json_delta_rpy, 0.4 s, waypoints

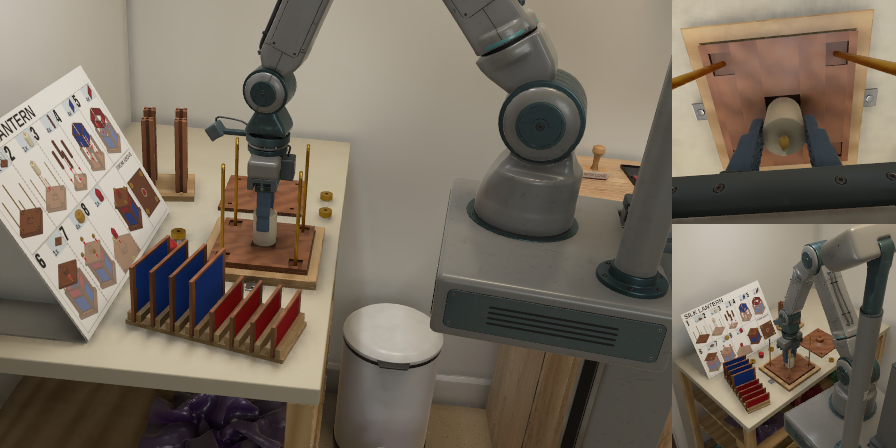R 466 -31 71, 0 0 -100, 14 -99 0, 38. Base. Camera 171 1045 619, 14 -89 -44, -98 -20 8

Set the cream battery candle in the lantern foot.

{"arm": {"position": {"x": 0.0, "y": 0.1, "z": -6.3}, "grip": 0.26}}
